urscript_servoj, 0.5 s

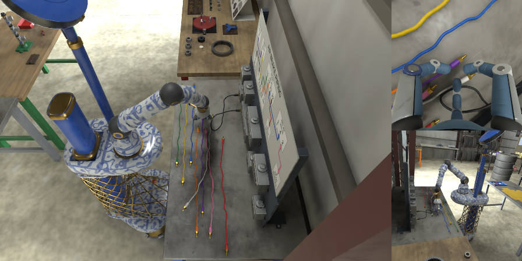R joints 1 47 35 110 -11 20 2, 448 290 43, -1 38 -92, 86 47 19, 27, tips 0 -22 132, 19 11 133, -18 11 132. Torso joints 571. Base. Camera 475 -745 1305, -4 59 -81, 100 3 -3
servoj([0.0182, 0.8220, 0.6064, 1.9280, -0.1980, 0.3455, 0.0372])
rq_move(206)
set_thumb([0.000, -0.022, 0.132])
set_index([0.019, 0.011, 0.133])
set_middle([-0.018, 0.011, 0.132])
set_torso([0.571])
set_base([0.000, 0.000, 0.0000])

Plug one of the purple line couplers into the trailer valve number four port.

servoj([-0.0344, 0.9198, 0.5725, 1.8696, -0.2323, 0.3205, 0.0098])
set_base([0.000, 0.000, 0.0001])
